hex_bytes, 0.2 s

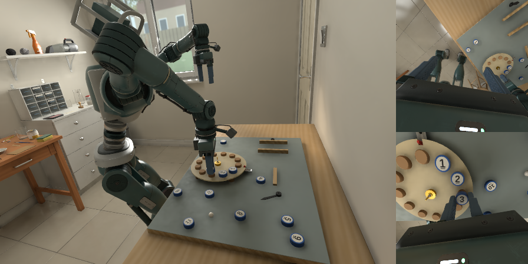R -5 379 635, 0 100 0, -13 0 -99, 28. L 21 128 1013, 0 100 0, 36 0 -93, 110. Base. Camera 453, -5 36 93, 99 13 0

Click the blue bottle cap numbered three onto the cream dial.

7F87F88097FE80C7F3FEE800800800800800800000800800800
